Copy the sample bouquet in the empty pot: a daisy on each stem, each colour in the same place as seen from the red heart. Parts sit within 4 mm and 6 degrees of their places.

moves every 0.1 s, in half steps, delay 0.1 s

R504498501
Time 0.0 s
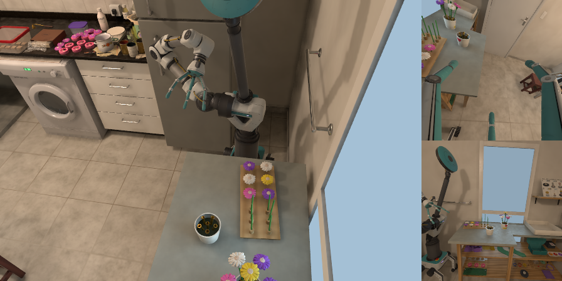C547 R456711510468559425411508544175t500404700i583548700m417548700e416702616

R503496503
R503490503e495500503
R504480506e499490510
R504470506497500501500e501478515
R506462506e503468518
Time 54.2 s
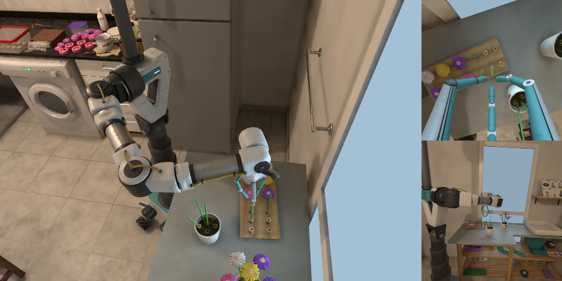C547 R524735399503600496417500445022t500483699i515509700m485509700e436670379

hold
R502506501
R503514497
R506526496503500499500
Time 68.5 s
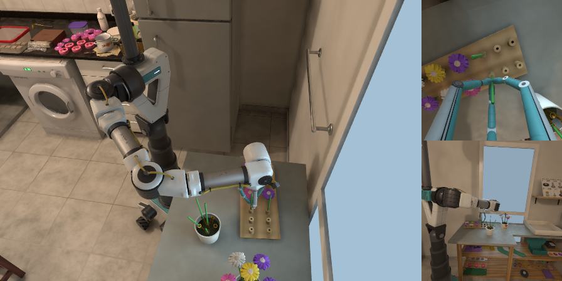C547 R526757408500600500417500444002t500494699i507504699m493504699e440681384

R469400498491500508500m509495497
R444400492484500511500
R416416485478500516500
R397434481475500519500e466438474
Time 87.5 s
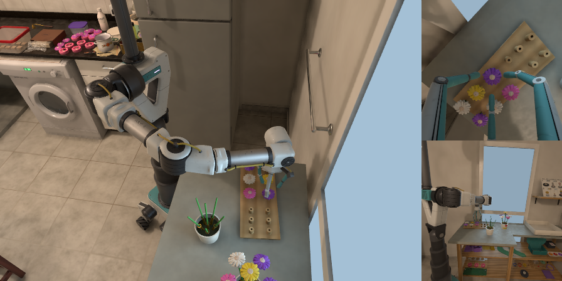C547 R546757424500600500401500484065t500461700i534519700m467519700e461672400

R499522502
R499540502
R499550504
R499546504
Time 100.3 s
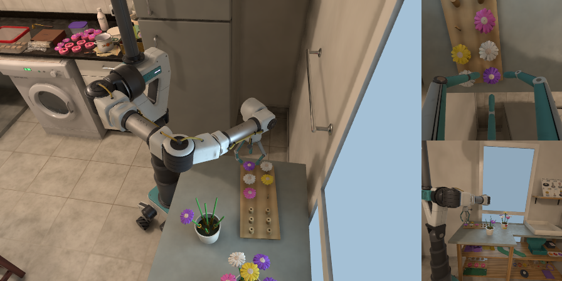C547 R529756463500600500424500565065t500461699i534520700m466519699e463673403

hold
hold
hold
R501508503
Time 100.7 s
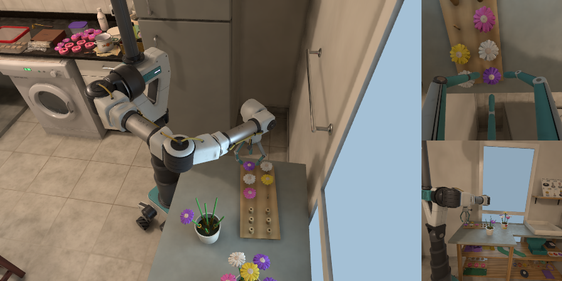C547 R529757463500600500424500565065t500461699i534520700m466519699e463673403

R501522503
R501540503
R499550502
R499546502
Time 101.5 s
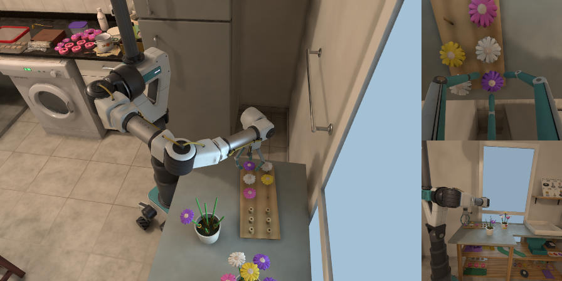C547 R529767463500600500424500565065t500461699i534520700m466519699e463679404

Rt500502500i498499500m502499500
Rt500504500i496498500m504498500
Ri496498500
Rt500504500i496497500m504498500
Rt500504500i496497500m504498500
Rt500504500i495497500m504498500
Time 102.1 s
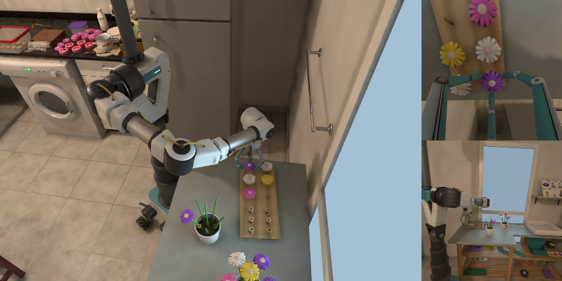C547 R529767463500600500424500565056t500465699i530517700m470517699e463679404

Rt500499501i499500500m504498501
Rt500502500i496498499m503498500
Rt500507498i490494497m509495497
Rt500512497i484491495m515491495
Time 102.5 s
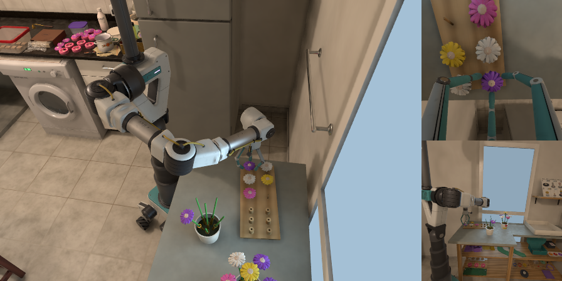C547 R529767463500600500424500565053t500466700i529517700m473516700e463679404

Rt500512497i483490495m516491495
hold
hold
R499486504
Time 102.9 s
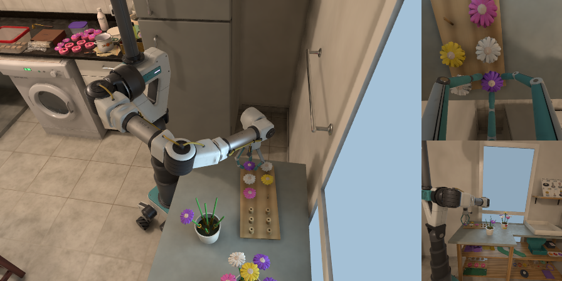C547 R529767463500600500424500565050t500468699i528516699m474515699e463679404

R499470502
R499444497
R497426489500502500500
R492414461502504501500
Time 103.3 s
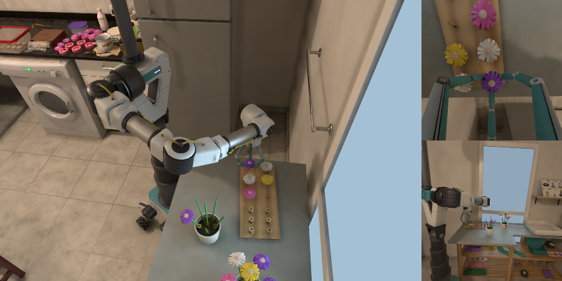C547 R529759462500600500424500565050t500468699i528516699m474515699e463675403

R484412432506504502500
R479416405508506502500
R472422392510506503500
R470428387510508501500
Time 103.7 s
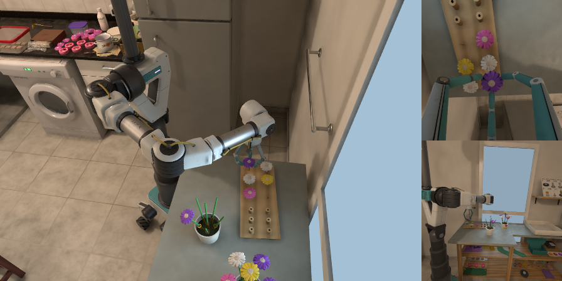C547 R526747450500600504426498567050t500468699i528516699m474515699e457669396

R466434384512510502500
R465438383512510502500
R463440383512510502500
R458444383512510502500
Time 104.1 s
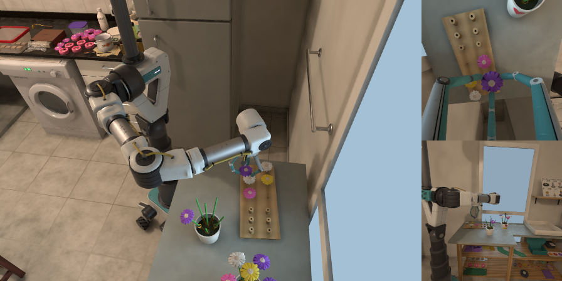C547 R521735430499599511430492571050t500468699i528516699m474515699e443665384

R454446384514510502500
R447450384514512502500
R444452383514512502500
R439454385512510502500
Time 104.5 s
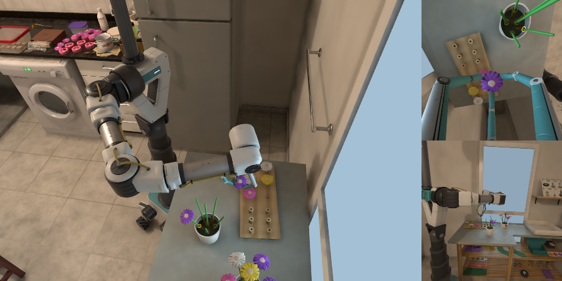C547 R513726409500598519435485575050t500468699i528516699m474515699e429663375

R434456386512510502500
R430460391512510502500e423486477
R426464392511510504500
R422472397510508503500
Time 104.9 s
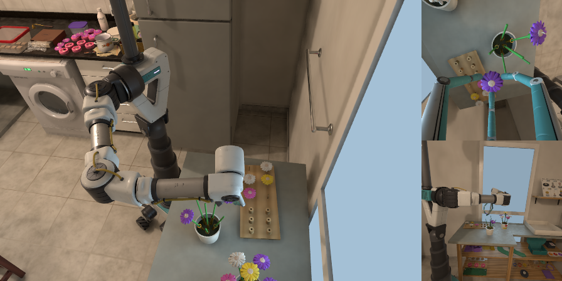C547 R500718387500596528440478577050t500468699i528516699m474515699e411661369

R422480403508506502500
R427494419506504502500
R440506438504504501500i483491496m516493496
R459516465
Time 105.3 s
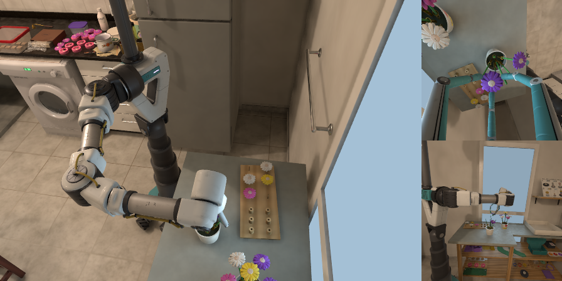C547 R487717372500595532443474578050t500468699i528516699m474516699e401661367

R479520487
R492514499
hold
R501500504
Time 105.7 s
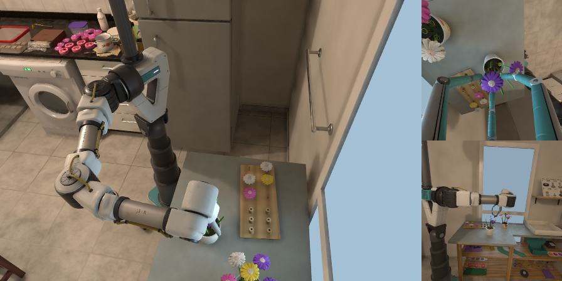C547 R484720370500595532444473578050t500468699i528516699m474516699e398662367

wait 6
R499498502
R497500497m515491496
R496504494
R494506492
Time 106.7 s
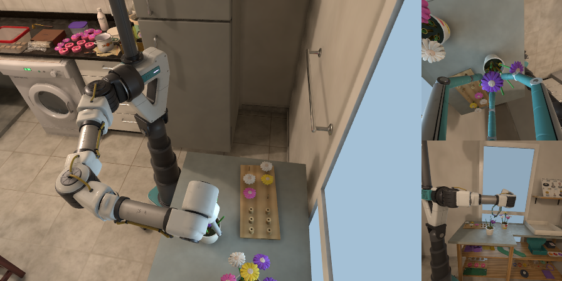C547 R484720369500595532444473578050t500468699i528516699m474516699e398662367

R494506492
R494504492502500501500
R496506494
R496506494
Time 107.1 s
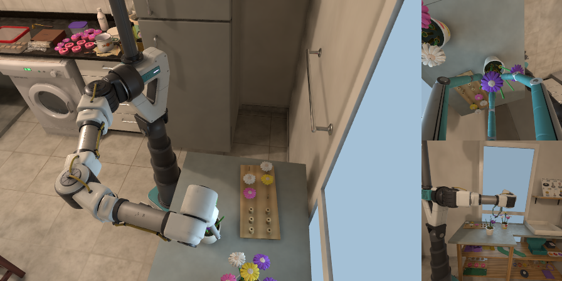C547 R483722367500594533444473578050t500468699i528516699m474516699e398663367

R496508494
R496508494
R496508494
R495508496
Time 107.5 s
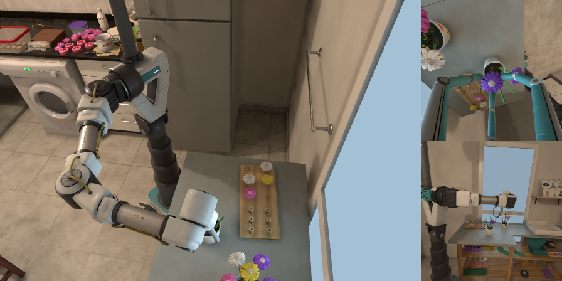C547 R483723366500594533444472578050t500468699i528516699m474516699e398664367

R496510499
R497510501
R499510504
R500510506
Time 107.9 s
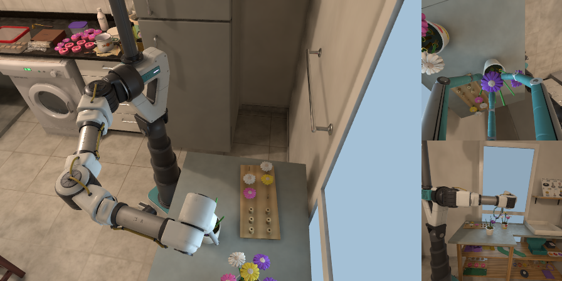C547 R482725365500594533444472578050t500468699i528516699m474516699e397664367

R499510508
R499510510
R499510508
R499512508
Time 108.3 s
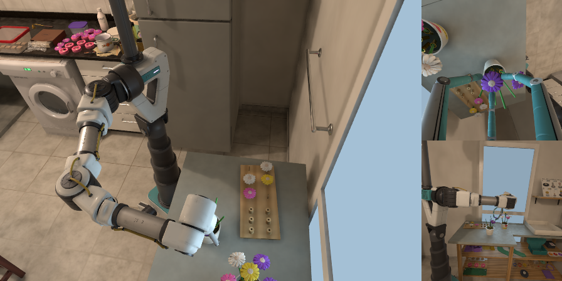C547 R482728365500594533444472578050t500468699i528516699m474516699e397665367

R499512508
R499512508t500510498i482491495m516493496
R499510508
R499510508
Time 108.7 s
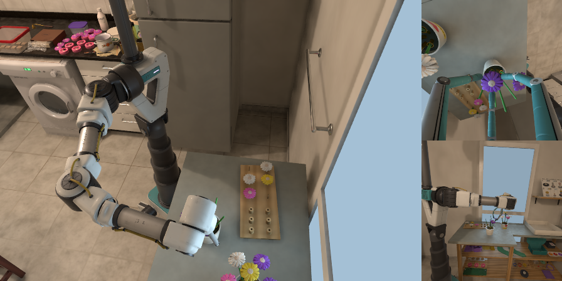C547 R482730366500594533444472578050t500468699i527517699m474516699e397666367

R499510508
R499510508
R499498504
hold
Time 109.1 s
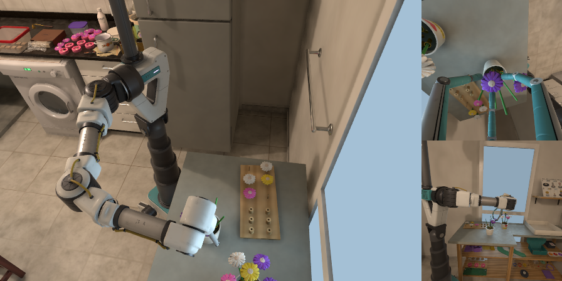C547 R482732367500594533444472578050t500468699i527517699m474516699e396667367

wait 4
Ri484491495m515493496
R501496504t500505499i492496498m507496498
Rt500499500i500500501m500500501
R501494503i501500500m499500500
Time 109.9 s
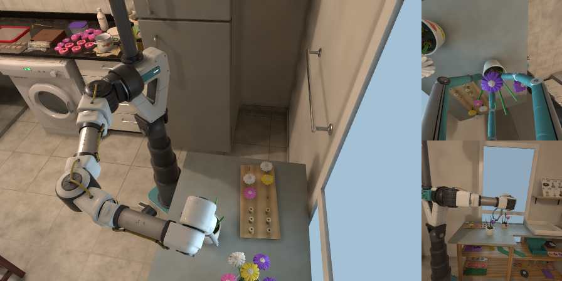C547 R482732367500594533444472578052t500468699i528517699m473516699e396667367

R500492500t500498500i501501500m499501500
R499482497t500498500i501501499m499501499
R500468494t500497500i502501500m498502500
R506448494t500495500i504502500m494503500
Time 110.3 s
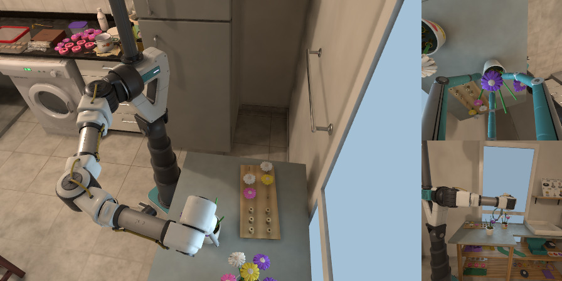C547 R482729366500594533444472578057t500465699i530518699m471518699e397666367

R520434498498500499500
R542438520496498499500t500498501
R564454548492498499500
R582482577490498499500i501500500
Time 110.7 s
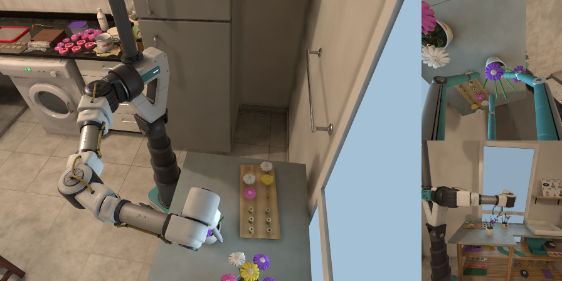C547 R488720368500595532443474578065t500461699i533520699m466520699e402662368

R589504594487498500500
R587522606487496500500
R582532611487496500500
R574540615485496499500
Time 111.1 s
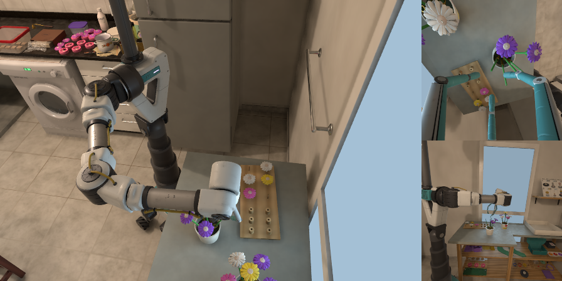C547 R503722384499597524442480579065t500461700i534520699m466520699e415662370

R568544615485496499500
R563548617484496497500
R558550618484496497500
R553552620484496497500e571512534
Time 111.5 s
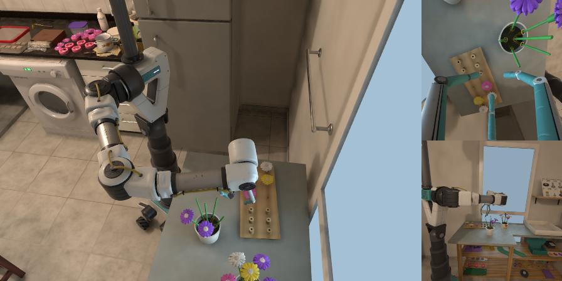C547 R513730401499599516440487579065t500461700i534520699m466520699e425664374

R547556621485496499500e575512539
R542558623485498499500e576516544
R538562622487498500500e575522548
R535562619488498498500e569522548
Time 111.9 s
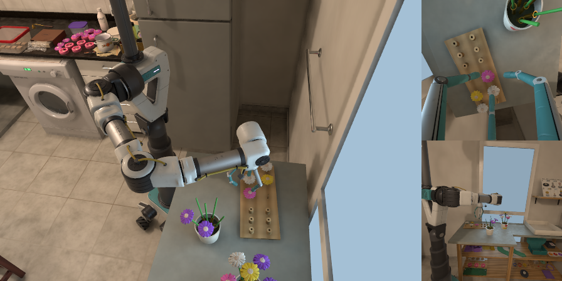C547 R522742423499600506438495579065t500461700i534520699m466520699e442667383

R528562612490496499500
R523558598492498498500
R518552580494498498500
R510542552
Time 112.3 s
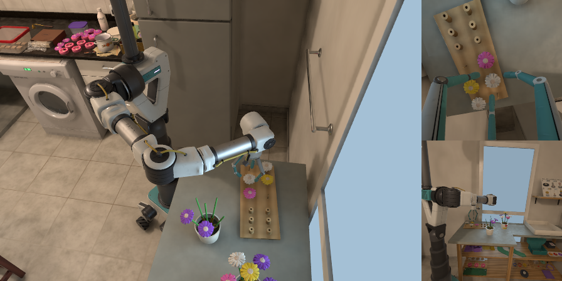C547 R526751439500600501437499578065t500461700i534520699m466520699e451670390

R507532532
hold
R500506506
hold
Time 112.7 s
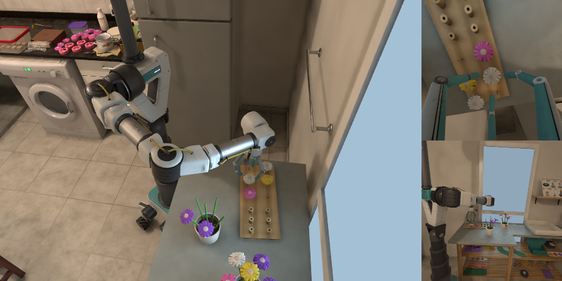C547 R528756444500600500437500578065t500461700i534520699m466520699e454673394

hold
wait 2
R499510502
R499522502
R499542502
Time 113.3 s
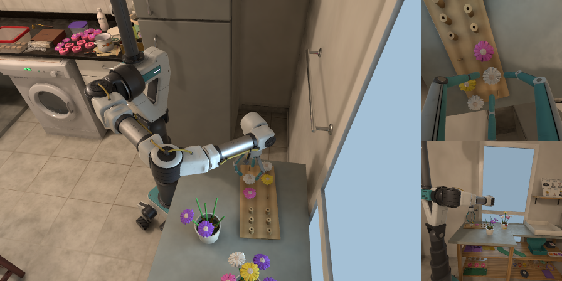C547 R527757444500600501437500578065t500461700i534520699m466520699e454673394

R499550504
R499546504497500501500
R499532504
R501516503
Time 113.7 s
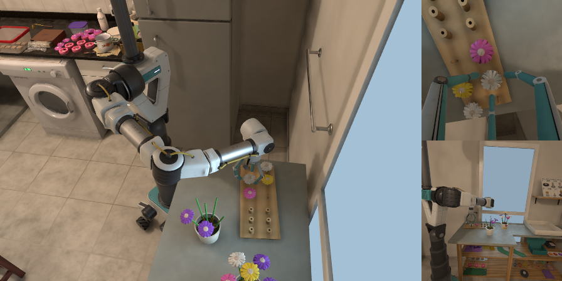C547 R527765444500600500437500578065t500461700i534520699m466520699e454678395

hold
hold
Rt500503500i498499500m502498500
Rt500505500i496497500m504497500
Rt500505500
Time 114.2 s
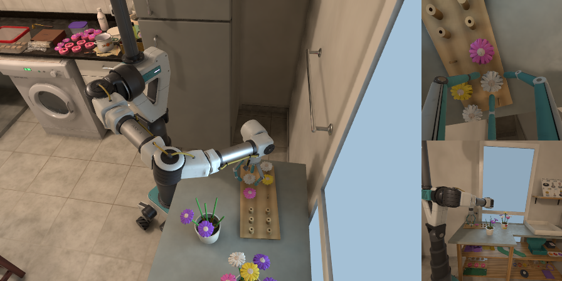C547 R527767444500600500437500578063t500463700i533519699m467519699e455679396

Rt500505500i496498500m504498500
Rt500505500i496498500m504498500
Rt500500499i496498500m504498500
Rt500499500i501500500m500500501
